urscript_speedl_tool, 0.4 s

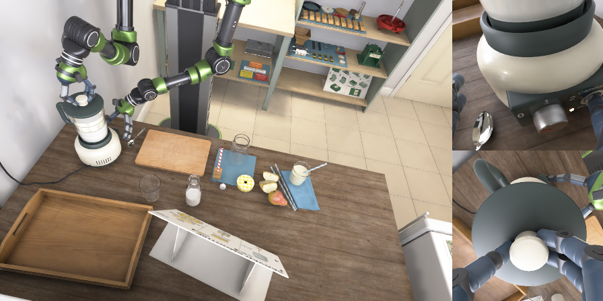R -425 709 747, 0 100 0, 63 1 78, 22, tips 0 -21 144, 12 18 145, -12 20 145. L -373 949 816, -30 50 -81, -86 22 46, 126, tips 0 75 145, 12 -74 146, -12 -74 146. Base. Camera 1010, 10 78 62, 99 -12 0

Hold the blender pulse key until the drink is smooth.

speedl(in_tool([0.000, 0.000, 0.000, 0.00, 0.00, 0.00]), a=5) # right
rq_move(240) # right
set_thumb([0.000, 0.000, 0.000]) # right
set_index([0.000, 0.000, 0.000]) # right
set_middle([0.000, 0.000, 0.000]) # right
speedl(in_tool([-0.031, 0.004, -0.081, -0.04, 0.07, 0.04]), a=5) # left
rq_move(0) # left
set_thumb([0.000, 0.000, 0.000]) # left
set_index([0.000, 0.000, 0.000]) # left
set_middle([0.000, 0.000, 0.000]) # left
set_base([0.000, 0.000, 0.000])
